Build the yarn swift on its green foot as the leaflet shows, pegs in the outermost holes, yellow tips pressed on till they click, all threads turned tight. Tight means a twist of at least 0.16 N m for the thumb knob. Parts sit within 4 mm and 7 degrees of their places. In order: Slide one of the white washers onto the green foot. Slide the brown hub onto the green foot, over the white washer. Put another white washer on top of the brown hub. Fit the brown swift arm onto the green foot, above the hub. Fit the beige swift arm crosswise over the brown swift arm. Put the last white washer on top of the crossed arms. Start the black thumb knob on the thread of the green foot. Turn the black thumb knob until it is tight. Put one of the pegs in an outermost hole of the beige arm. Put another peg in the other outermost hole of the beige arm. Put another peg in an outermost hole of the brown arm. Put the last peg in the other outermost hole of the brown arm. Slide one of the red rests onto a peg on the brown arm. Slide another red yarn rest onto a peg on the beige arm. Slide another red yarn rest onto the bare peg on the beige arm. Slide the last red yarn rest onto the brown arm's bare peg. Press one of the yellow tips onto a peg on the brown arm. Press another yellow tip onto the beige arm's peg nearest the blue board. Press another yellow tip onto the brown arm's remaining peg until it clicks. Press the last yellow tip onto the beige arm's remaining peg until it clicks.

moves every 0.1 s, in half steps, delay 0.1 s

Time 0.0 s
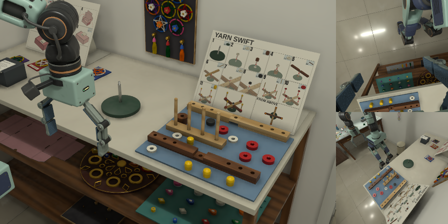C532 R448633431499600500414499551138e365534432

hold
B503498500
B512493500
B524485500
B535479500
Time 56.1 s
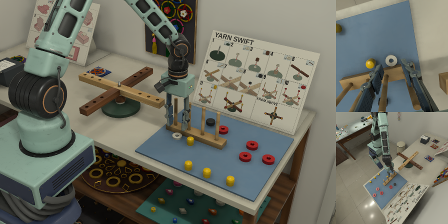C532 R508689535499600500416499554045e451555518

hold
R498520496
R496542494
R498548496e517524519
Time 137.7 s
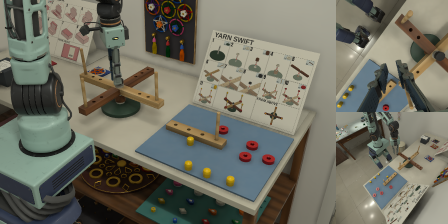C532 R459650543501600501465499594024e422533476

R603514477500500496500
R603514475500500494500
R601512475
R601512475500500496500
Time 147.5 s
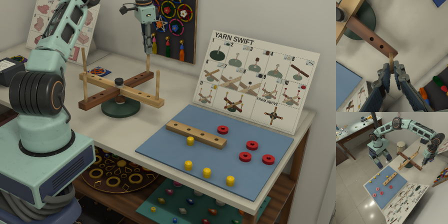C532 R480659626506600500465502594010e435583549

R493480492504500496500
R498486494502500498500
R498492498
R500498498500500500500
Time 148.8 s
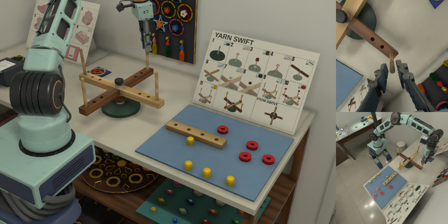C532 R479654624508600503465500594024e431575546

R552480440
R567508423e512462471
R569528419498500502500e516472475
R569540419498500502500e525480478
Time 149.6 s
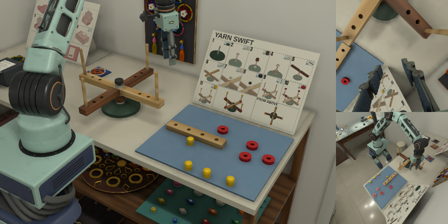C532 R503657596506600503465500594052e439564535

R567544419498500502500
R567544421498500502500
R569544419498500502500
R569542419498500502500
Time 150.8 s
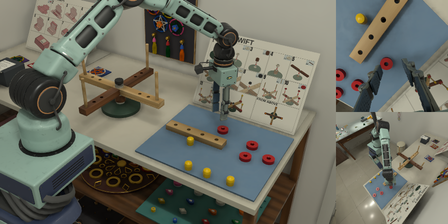C532 R546686546500600500465500594052e473575523

hold
R500500500
hold
R500504500
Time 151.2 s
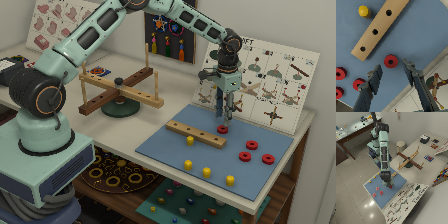C532 R548689544500600500465500594052e474577524

R502522498
R502540498
R502548498
R500540500
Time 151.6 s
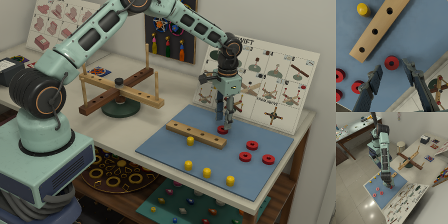C532 R549693544500600500465500594052e476579524

R498522500
R500506500
hold
R500500500500500500482
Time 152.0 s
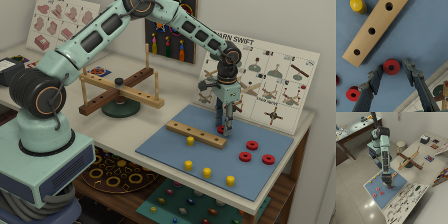C532 R549699544500600500465500594052e477582525

hold
hold
hold
hold
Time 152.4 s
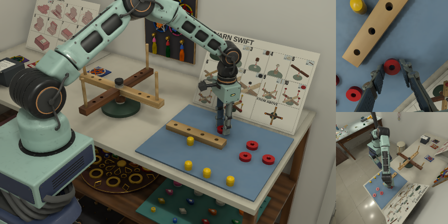C532 R549699544500600500465500594039e477582525

hold
R493480510
R481458523
R465442546
R448440566
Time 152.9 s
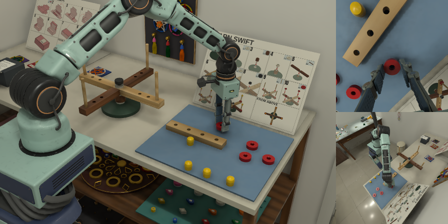C532 R547694546500600500465500594039e475579525

R441442576
R439444578
R441448578
R439448578
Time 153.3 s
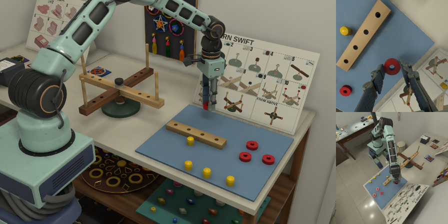C532 R535682561501600500465500594039e463572529

R439448580
R439448580e455492519
R439448578e457496519
R439448578e463498516
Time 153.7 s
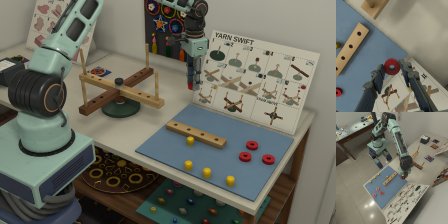C532 R522670578500600500465500594039e453569533

R439446578e467500516
R439448578e471506518
R439450578
R439448580
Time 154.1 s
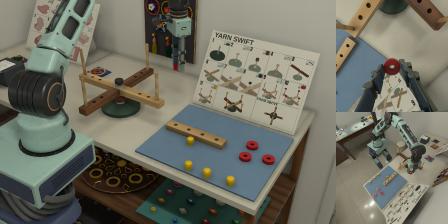C532 R508659595500600499465501594039e446569537

R439450578
R439450578
R437452580
R439458578
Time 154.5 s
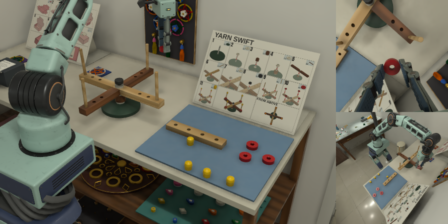C532 R495648612500600499465501594039e443574542

R452476563
R469496542502500502500
R487504521
R496502506
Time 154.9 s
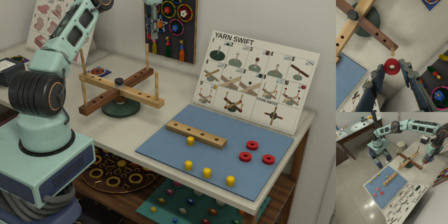C532 R484642625501600499465501594039e446587548

hold
hold
hold
R498504498
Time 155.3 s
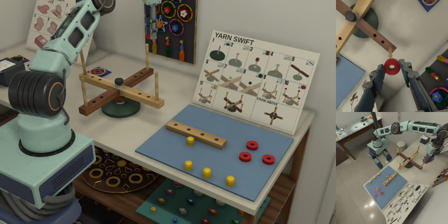C532 R484642626500600500465500594039e446588549

R494506498
R492508499
R494508496
R494508496
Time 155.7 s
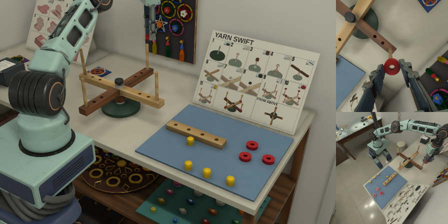C532 R483643626500600500465500594039e444586548

R494508496
R494510498
R494508498
R494508496
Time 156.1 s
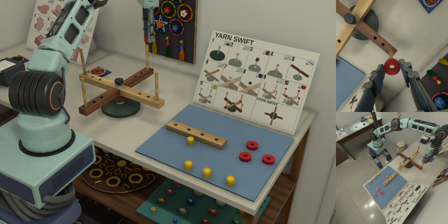C532 R481645625500600500465500594039e441583548

R492508499
R492508499
R494508498
R496508498
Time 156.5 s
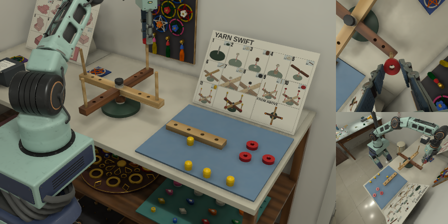C532 R480647625500600500465500594039e439581547

R498510498
R500510500
R500510500
R500512500
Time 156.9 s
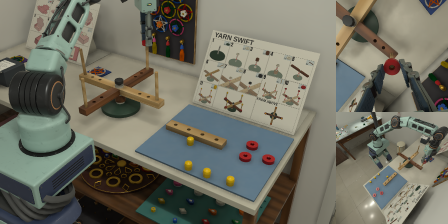C532 R479649625500600500465500594039e438580547

R500510500
R500510500
R500510500
R500510500
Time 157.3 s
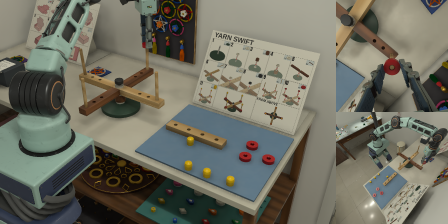C532 R479651624500600500465500594039e438580547

R500510500
hold
hold
hold
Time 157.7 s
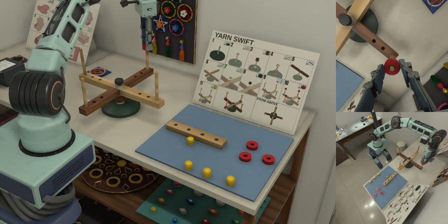C532 R479653625500600500465500594039e437580547

R498524500
R498550500
R498570500
R498576498
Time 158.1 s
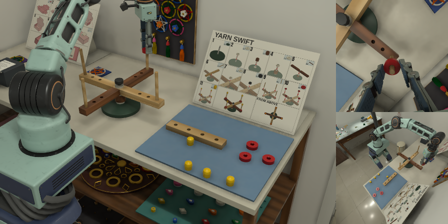C532 R479659624500600500465500594039e437581548

R498572498e487518511
R498558500
R498538500
R498522500
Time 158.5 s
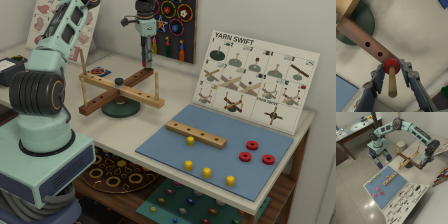C532 R478673624500600500465500594039e435585550

R500510500
R500502500500500500513
hold
hold
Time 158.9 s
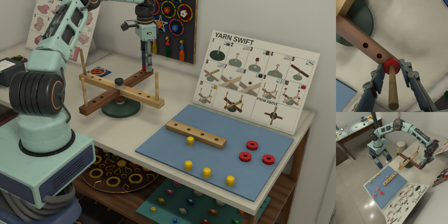C532 R478677624500600500465500594039e435586551

R500500500
hold
hold
R500474500
R500446500
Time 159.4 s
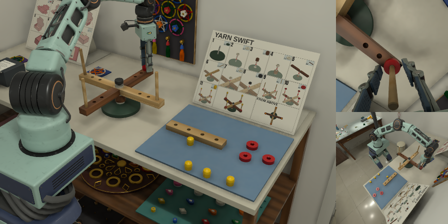C532 R478676624500600500465500594052e435586551

R500418498
R502404498
R506392494
R511398485
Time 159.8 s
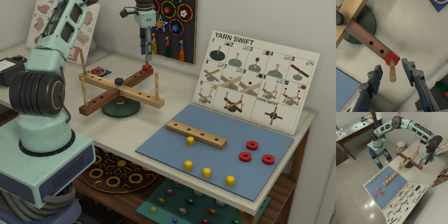C532 R478660624500600500465500594052e435581548

R532424462
R554456440
R565494428
R569520423
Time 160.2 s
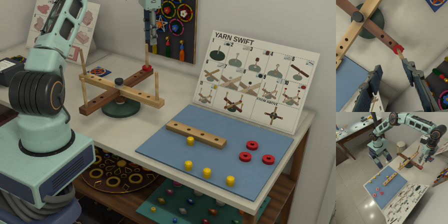C532 R485644617500600500465500594052e438572542

R567532421
R569534421e515480477
R569536423
R567536423
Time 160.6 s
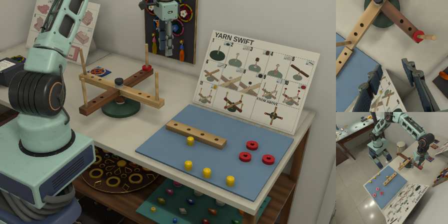C532 R500649600500600501465499594052e441566536

R567534423
R567534423
R567534425
R567534425
